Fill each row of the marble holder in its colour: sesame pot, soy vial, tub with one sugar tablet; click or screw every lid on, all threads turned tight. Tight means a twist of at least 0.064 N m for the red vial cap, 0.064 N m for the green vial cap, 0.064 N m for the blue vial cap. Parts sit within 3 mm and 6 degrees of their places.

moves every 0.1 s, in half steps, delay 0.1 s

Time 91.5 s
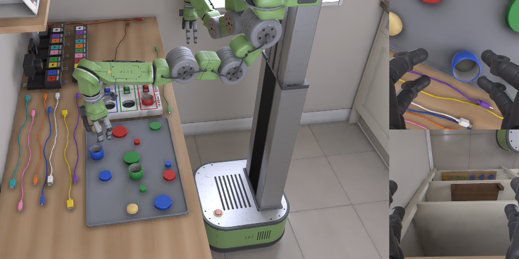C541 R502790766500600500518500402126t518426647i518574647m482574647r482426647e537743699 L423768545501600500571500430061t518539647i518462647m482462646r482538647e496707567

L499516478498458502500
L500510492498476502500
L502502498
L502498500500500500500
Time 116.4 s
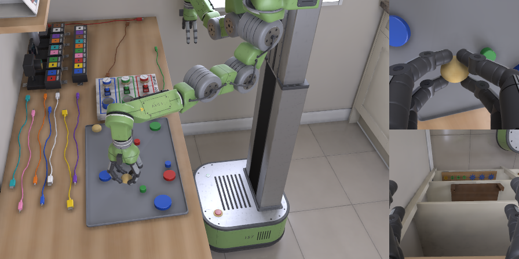C541 R502790766500600500518500402126t518426647i518574647m482574647r482426647e536744699 L451773508500600500598500480003t519510645i518490645m482486646r482517646e514714556

L471494605502516498500
L469494605502516500500
L471494605500516500500
L471494603500516500500
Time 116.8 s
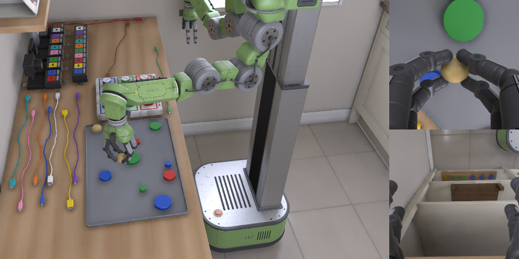C541 R502790766500600500518500402126t518426647i518574647m482574647r482426647e536744699 L445772528500600500595500470003t519510645i518491645m482486646r482517646e514715564

L471494603502516500500
L471494603502516500500
L471494603502516500500
L471494603502516500500
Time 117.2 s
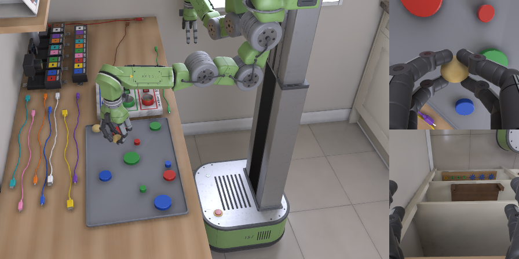C541 R502790766500600500518500402126t518426647i518574647m482574647r482426647e536744699 L439771551500600499591500458003t519510645i518491645m482486646r482517646e512714574

L471494601502516500500
L471494601502516500500
L471492601502516500500
L471492603500516502500
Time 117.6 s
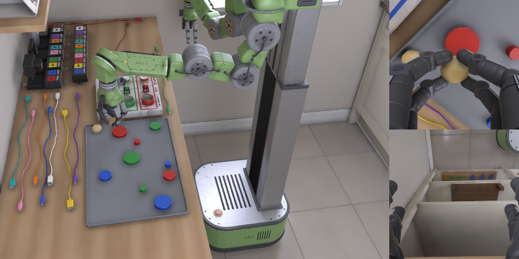C541 R502790766500600500518500402126t518426647i518574647m482574647r482426647e536744699 L432770576501600500584499446003t519510645i518491645m482486646r482517646e507712585

L471494601500516502500
L474496595502516500500
L478498581502516500500
L483500563502514502500
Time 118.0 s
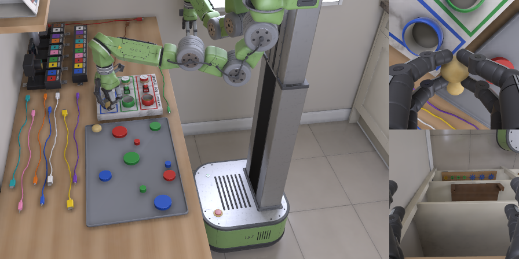C541 R502790766500600500518500402126t518426647i518574647m482574647r482426647e536744699 L425769597501600500577499437003t519510645i518491645m482486646r482517646e502709593

L490504538502512502500
L497508518500510500500
L500506506500506500500
hold
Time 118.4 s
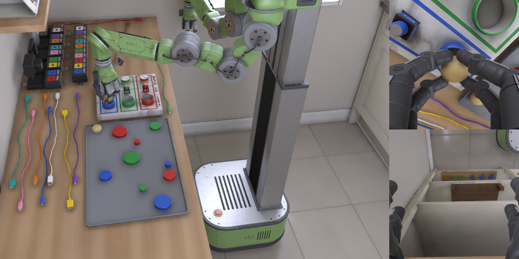C541 R502790766500600500518500402126t518426647i518574647m482574647r482426647e537744699 L423771605501600499572499430003t519510645i518491645m482486646r482517646e500709596

hold
hold
L502502498
L500504500
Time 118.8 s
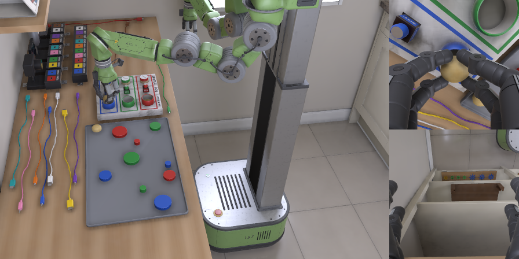C541 R502790766500600500518500402126t518426647i518574647m482574647r482426647e537744699 L423771605500600500572500430003t519510645i518491645m482486646r482517646e500710596

L500506500
L502504498
hold
hold
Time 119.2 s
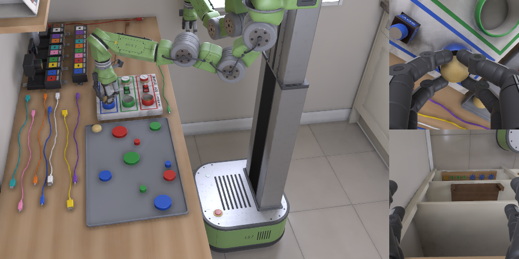C541 R502790766500600500518500402126t518426647i518574647m482574647r482426647e536744699 L423772605500600500572500430003t519510645i518491645m482486646r482517646e499710596

hold
L502500500t499497499i500505498m500510496r500490496
Lt499506501i500495501m500500499r500499499e500524498
L502498498t499516502i500484502m500489500r500509500
Lt499519502i500480502m500485501r500512501
Lt499517501i500481501m500484501r500513500
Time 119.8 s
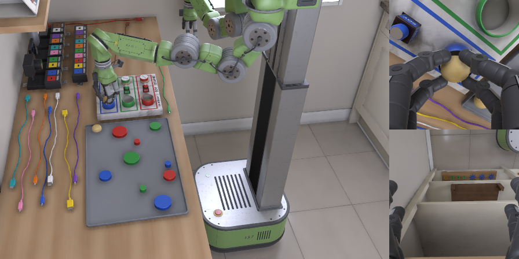C541 R502790766500600500518500402126t518426647i518574647m482574647r482426647e536744699 L423772605500600500571500430021t519519646i518483646m482481646r482520646e499712596

Lt500508500i500490500m500491500r500508500
Lt500502500i500497500m500497500r500503500
hold
L502494496500492500500
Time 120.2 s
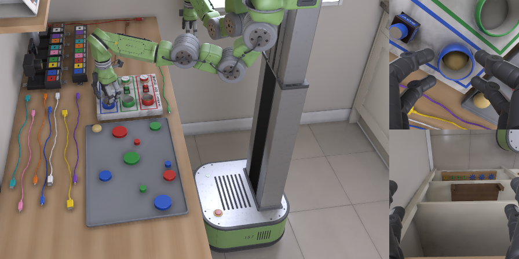C541 R502790766500600500518500402126t518426647i518574647m482574647r482426647e536744699 L423772605500600500572500430045t518531647i518469647m482470646r482530646e499712596

L500486492500478500500
L497484476500462502500
L492488454500448502500
L487494429500440500500
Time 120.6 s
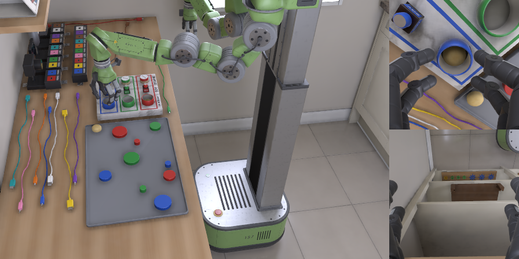C541 R502790766500600500518500402126t518426647i518574647m482574647r482426647e536744699 L422770602500600500584500446044t518530647i518470647m482470647r482530647e499709594

L482500407502438500500
L480504405500438500500
L484502419500438500500
L489502439500446502500
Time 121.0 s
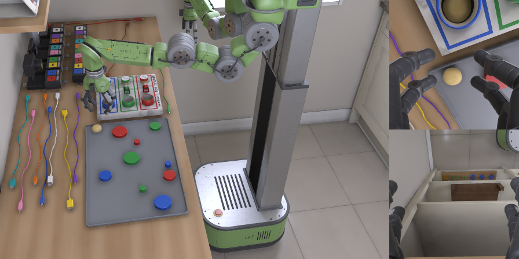C541 R502790766500600500518500402126t518426647i518574647m482574647r482426647e536744699 L417770584501600500600499490044t518530647i518470647m482470647r482530647e494705585

L494500460498456502500
L497500478498472500500
L500498490500488500500
hold
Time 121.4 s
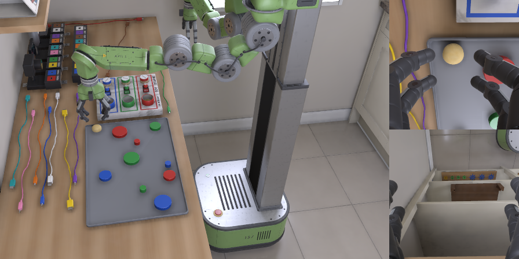C541 R502790766500600500518500402126t518426647i518574647m482574647r482426647e537744699 L415771576500600500598500517044t518530647i518470647m482470647r482530647e492705583

L502498500500500502500
hold
hold
L502532498t500494500i500505500m500505500r500495500
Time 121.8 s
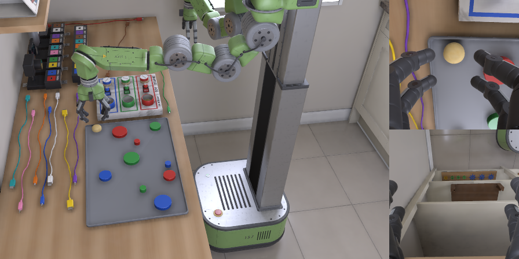C541 R502790766500600500518500402126t518426647i518574647m482574647r482426647e537744699 L415771576500600500598500519044t518530647i518470647m482470647r482530647e493705583

L502564498
L502564498i500505500m500505500r500495500
L500544498t500494500i500505500m500505500r500495500
L502524498t500494500i500505500m500505500r500495500
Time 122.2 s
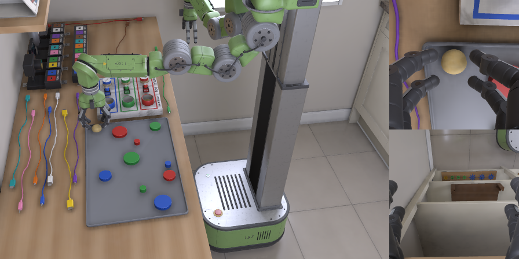C541 R502790766500600500518500402126t518426647i518574647m482574647r482426647e536744699 L415782576500600500598500519033t518524647i518475647m482475647r482525647e492711582

L504510498i500505500m500505500r500495500
Lt500494500i500505500m500505500r500495500
Lt500494500i500505500m500505500r500495500
Li500505500m500505500r500495500
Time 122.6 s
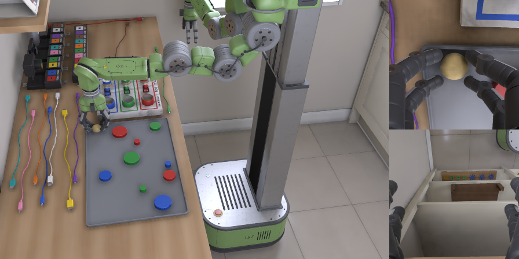C541 R502790766500600500518500402126t518426647i518574647m482574647r482426647e536744699 L415783576499600501598500518023t518519647i518480646m482480647r482520647e492711582

Lt500494500i500505500m500505500r500495500e500534504
L502510498t500494500i500505500m500505500r500495500
Li500505500m500505500r500495500
Lt500494500i500505500m500501500r500497500
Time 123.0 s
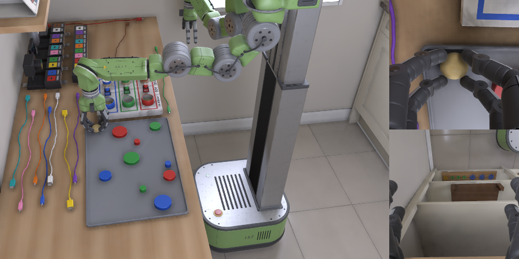C541 R502790766500600500518500402126t518426647i518574647m482574647r482426647e536744699 L415783576500600501598500518013t519514647i518485646m482485647r482515647e492712582

L502508498498500500500t500494500i500505500r500500499
L502500500498508500500t500494500i500499500
L504488500498520500500t500494499
L510466506498532500500t500497499i500503499m500503499r500498500
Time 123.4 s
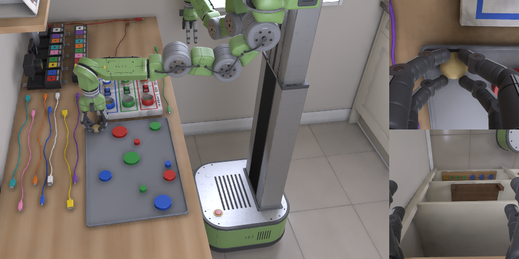C541 R502790766500600500518500402126t518426647i518574647m482574647r482426647e536744699 L415783576500600500599500514006t519510648i518487647m482485647r482514646e492712582

L519446519500538500500t500495497i500509497m500508497r500493498
L540444542500540500500t500494497i500513496m500512496r500489497
L555452561500542500500t500499500i500501500m500501500r500499500
L565468573500542500500t500499501i500502501m500501502r500499502
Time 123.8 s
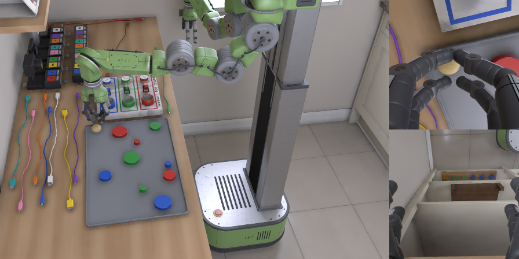C541 R502790766500600500518500402126t518426647i518574647m482574647r482426647e536744699 L420773582499600500599501486000t519505645i518493645m482493644r482507645e500711587

L566482577500542498500i500503501m500500502r500499502
L566494577500542496500m500503501
L563498575500542498500t500499500i500502500m500502500
L555500563502542498500t500495498i500506497m500505498r500495498
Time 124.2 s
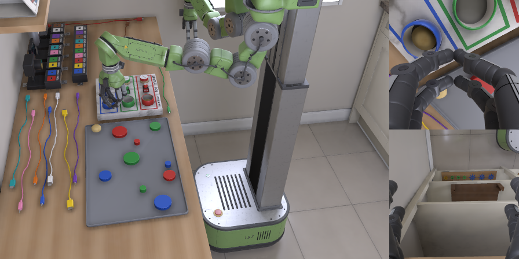C541 R502790766500600500518500402126t518426647i518574647m482574647r482426647e536744699 L434769599499600499590500456000t519506647i518493647m482493647r482507647e513715593

L544502548502540498500i500506497
L529506531500534498500m500505498
L515510517500526498500
L506506504502514498500
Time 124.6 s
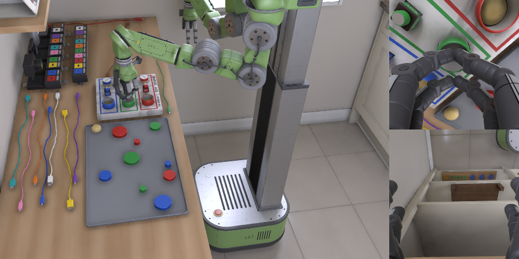C541 R502790766500600500518500402126t518426647i518574647m482574647r482426647e536744699 L442770608499600499576500435000t519505647i518493647m482494646r482506646e518716596

hold
L502500498500500500500
Li500505498
Lt500496498
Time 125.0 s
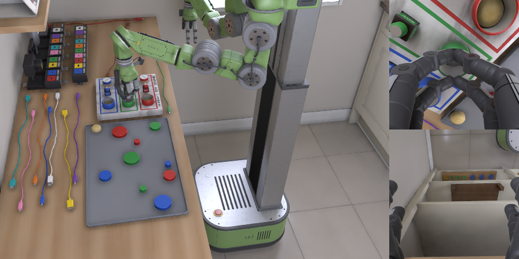C541 R502790766500600500518500402126t518426647i518574647m482574647r482426647e536744699 L442771608500600500572500430000t519505647i518493647m482494646r482507646e518717596

Lm500504498
hold
L502498496t500497498r500496498
L504500496
L504500496i500504498
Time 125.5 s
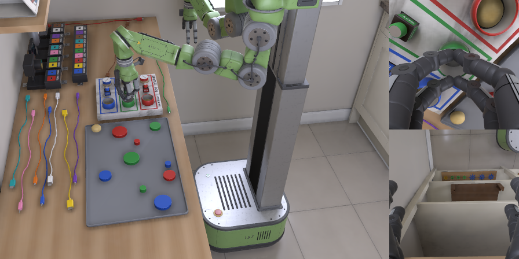C541 R502790766500600500518500402126t518426647i518574647m482574647r482426647e536744699 L442771608500600500572500430000t519505647i518493647m482494646r482506646e518717596

hold
hold
hold
L494494490500488500500t500500499i500501499m500501499r500499499
L487490477500476500500t500511500i500491500m500491500r500509500
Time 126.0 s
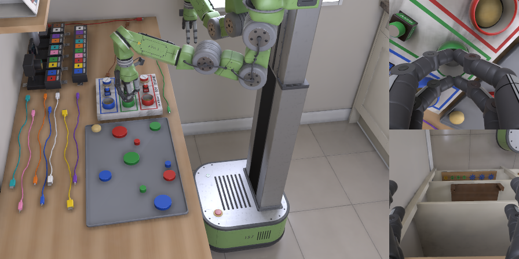C541 R502790766500600500518500402126t518426647i518574647m482574647r482426647e536744699 L443771608500600500572500430000t519505646i518493647m482494646r482506646e518717596

L474492463500464500500t500522501i500480501m500480501r500520501
L462494448500454500500t500524501i500477501m500477501r500523501
L449496434500450500500i500483500r500517500
L442496421500450502500t500507500m500491500
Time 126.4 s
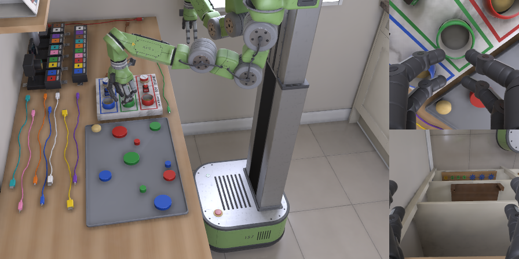C541 R502790766500600500518500402126t518426647i518574647m482574647r482426647e536744699 L435769599501600500589499455036t519527647i518475647m482476647r482525647e510713592

L438498417500450502500
L440500417500450502500i500499500r500501500
L447500429500450502500t500499500
L459502442498452502500i500501500
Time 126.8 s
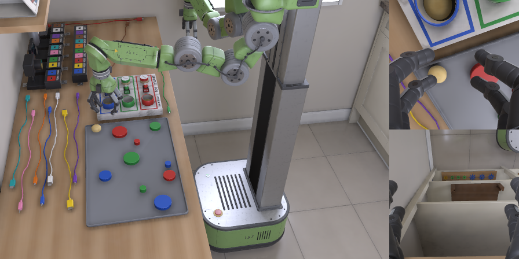C541 R502790766500600500518500402126t518426647i518574647m482574647r482426647e536744699 L422770582501600501600499491046t519531647i518469647m482470647r482530646e497707585

L472504461498460502500
L483506475498470502500
L492502490500484504500
hold
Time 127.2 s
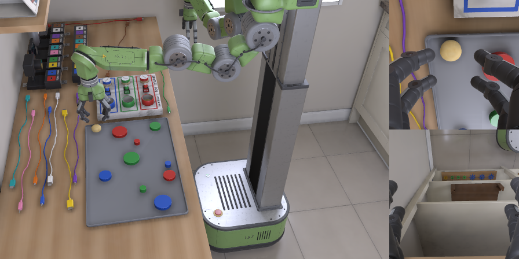C541 R502790766500600500518500402126t518426647i518574647m482574647r482426647e537744699 L416771575501600500598499518044t519530647i518470647m482470647r482530646e492705582

L504500498
L504498498500500500500
hold
hold
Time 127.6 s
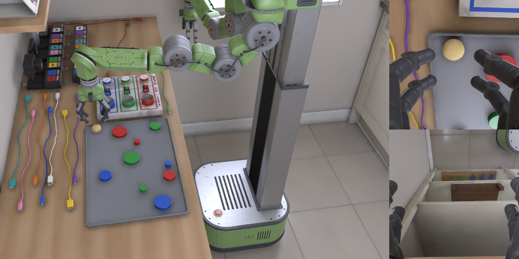C541 R502790766500600500518500402126t518426647i518574647m482574647r482426647e537744699 L415771575500600500598500519044t519530647i518470647m482470647r482530646e492705582

L502532498t500496500i500503500m500503500r500497500
L500564498t500494500i500505500m500506500r500495500
L502564498t500494500i500505500
L502542498t500494500i500505500m500506500r500495500
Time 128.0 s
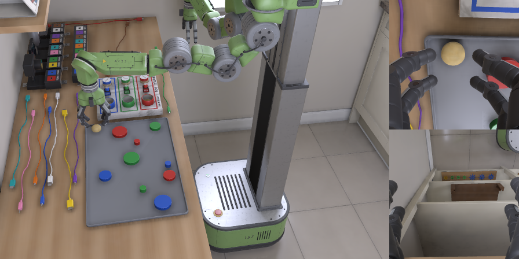C541 R502790766500600500518500402126t518426647i518574647m482574647r482426647e537744699 L415779575501600500598499519037t519526647i518473647m482473647r482527646e492710582

L504526500t500494500i500505500m500506500r500495500
L504512500t500494500i500505500m500506500r500495500
L502502500t500494500i500505500m500506500r500495500
Lt500494500i500505500m500506500r500495500
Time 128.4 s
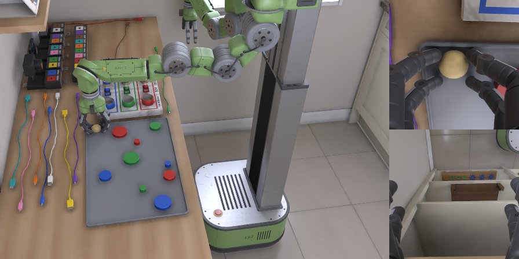C541 R502790766500600500518500402126t518426647i518574647m482574647r482426647e537744699 L415784575500600500598500519026t519520647i518478647m482479647r482522646e492711582

Lt500494499i500505500m500505500r500495500
Lt500494499i500505500m500506500r500495500
Lt500499499i500501499m500500499r500495500
Li500500499r500495500
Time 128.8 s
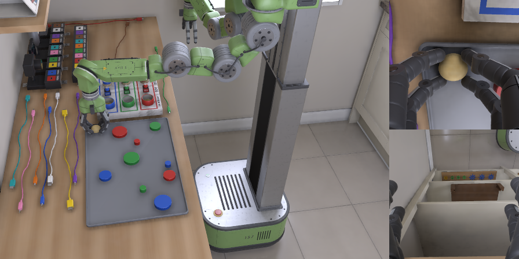C541 R502790766500600500518500402126t518426647i518574647m482574647r482426647e536744699 L415784575500600500598500519016t519514647i518482647m482484647r482516646e492711582

Lm500499499r500495500
L504498498500502500500t499496499i500505499m500505499r500498499
L502488498500510500500t500493498i500511497m500512497r500494497
L502476500500520500500t500490496i500515495m500517494r500490495
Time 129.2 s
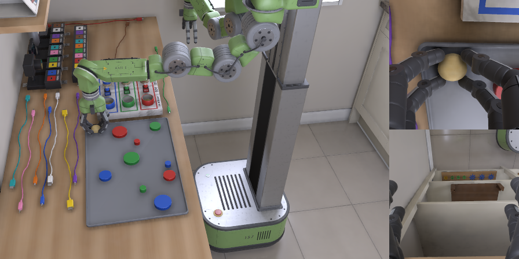C541 R502790766500600500518500402126t518426647i518574647m482574647r482426647e536744699 L415784575500600500598500518017t519515646i518481646m482482646r482513647e492712582

L508458508500530500500t500490496i500514495r500488495
L519448519500538500500m500512495
L536446542500542500500
L553454563500542500500m500511496
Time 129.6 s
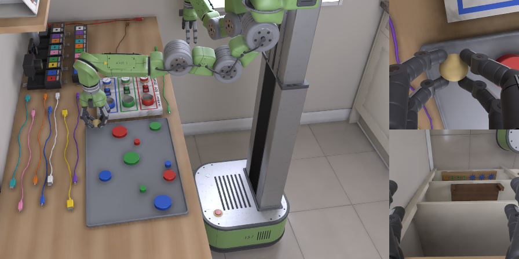C541 R502790766500600500518500402126t518426647i518574647m482574647r482426647e537744699 L418775578500600500600500493013t519513646i518484646m482486646r482513646e497710584

L563468573500542500500
L564482577500542498500
L564492579502542498500
L560496577502542498500
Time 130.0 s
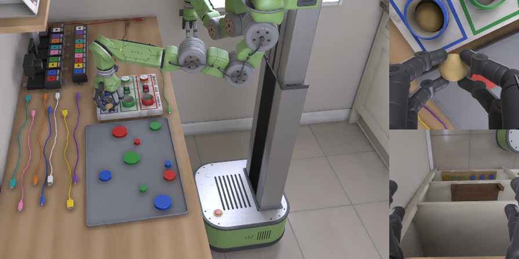C541 R502790766500600500518500402126t518426647i518574647m482574647r482426647e536744699 L430769593499600499593501463013t519513646i518484646m482486646r482513646e510712591

L553500565500542498500
L542504550500540498500
L529508531502534498500
L515508517502524498500
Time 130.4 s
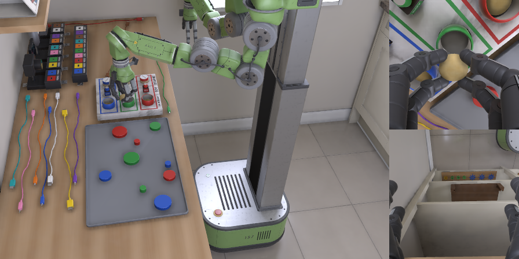C541 R502790766500600500518500402126t518426647i518574647m482574647r482426647e536744699 L441770606499600499577500436013t519513646i518484646m482486646r482513646e517715595

L508506504500512498500
L502502500
L502500498
hold
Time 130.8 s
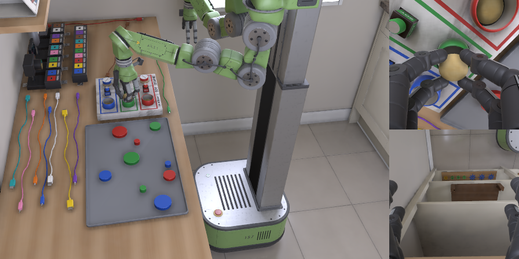C541 R502790766500600500518500402126t518426647i518574647m482574647r482426647e536744699 L442771608500600500572500430013t519513646i518484646m482486646r482513646e518715596

hold
L504502500
L504506502
L504506502502502500500
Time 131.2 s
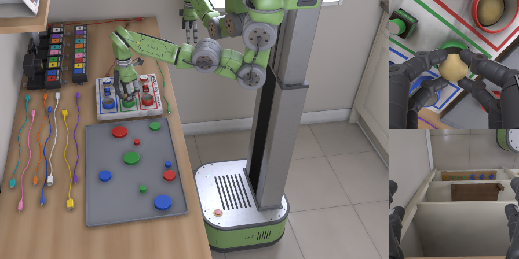C541 R502790766500600500518500402126t518426647i518574647m482574647r482426647e536744699 L442772608500600500572499430013t519513646i518484646m482486646r482513646e518716596

L502504500
hold
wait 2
Lt500495498i500506498m500506498r500495498
Lt500501500i500501500m500501500r500499500
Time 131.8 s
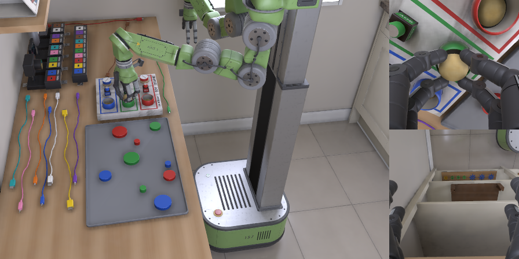C541 R502790766500600500518500402126t518426647i518574647m482574647r482426647e536744699 L442772608500600500571500430013t519513646i518484646m482486646r482513646e518716596

Li500499500m500499500r500501500e500522500
Lt500502500i500498500m500498500r500502500e500522500
Lt500502500i500498500m500498500r500502500
L504498500t500503500i500497500m500497500r500503500
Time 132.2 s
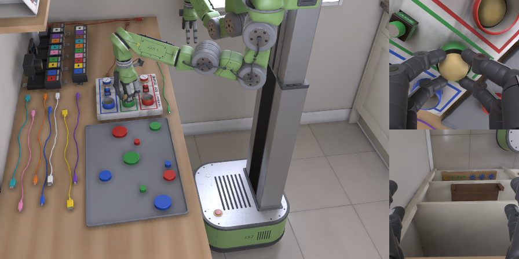C541 R502790766500600500518500402126t518426647i518574647m482574647r482426647e536744699 L442772608500600500571500430017t519516647i518482646m482484646r482515646e518718596

Lt499510500i500491500m500491500r500510500
Lt499513500i500486500m500486500r500515500
Li500490500m500489500r500512500
Li500495500
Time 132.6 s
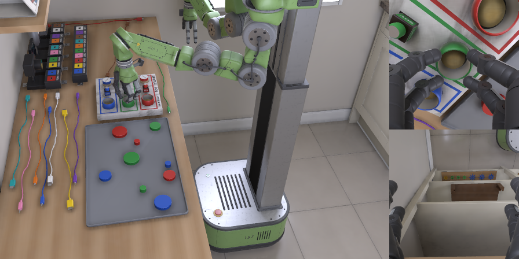C541 R502790766500600500518500402126t518426647i518574647m482574647r482426647e536744699 L442772608500600500571500430038t519527647i518473647m482474647r482525646e518718596

hold
hold
L502494496500504502500
L506488490500512502500
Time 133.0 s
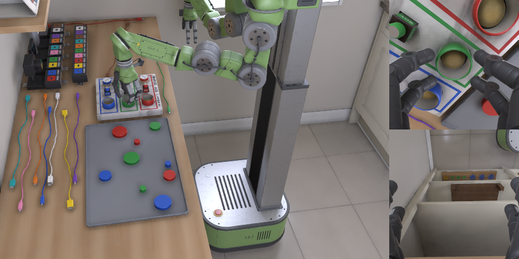C541 R502790766500600500518500402126t518426647i518574647m482574647r482426647e536744699 L442772608500600500570500429044t518530647i518470647m482470647r482529646e518718596

L513486477500522500500
L524490457500530500500
L535494436500534500500
L544500418500534500500
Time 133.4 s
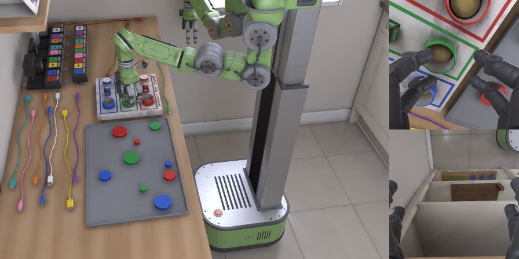C541 R502790766500600500518500402126t518426647i518574647m482574647r482426647e536744699 L445770602500600500557500418044t518530647i518470647m482470647r482529646e521719594

L548504408500536500500
L550506406500536498500
L550506406498536498500
L550508406498536500500
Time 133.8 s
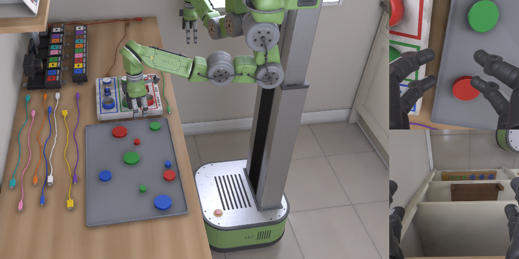C541 R502790766500600500518500402126t518426647i518574647m482574647r482426647e536744699 L456771580500600501530501405044t518530647i518470647m482470647r482530646e532725586

L550508408500534500500
L550508406500534498500
L550508406498536500500
L550508406498536500500
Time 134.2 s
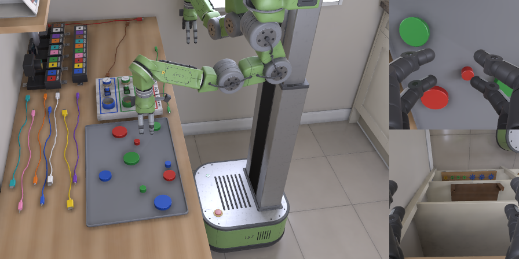C541 R502790766500600500518500402126t518426647i518574647m482574647r482426647e536744699 L467773559500600501504501400044t518530647i518470647m482470647r482530646e538729581

L550508408498536500500
L550508408498536500500
L546508416498536500500
L539506430498536500500
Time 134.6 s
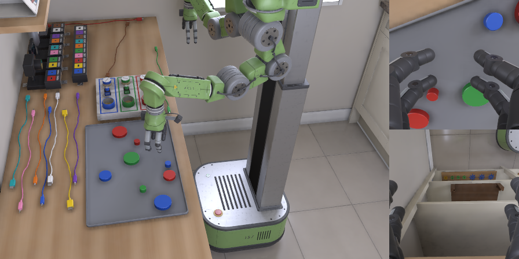C541 R502790766500600500518500402126t518426647i518574647m482574647r482426647e536744699 L477775540499600501477500403044t518530647i518470647m482470647r482530646e541733577

L529506447498532498500
L520504465498526498500
L511504480500516500500
Le500514498
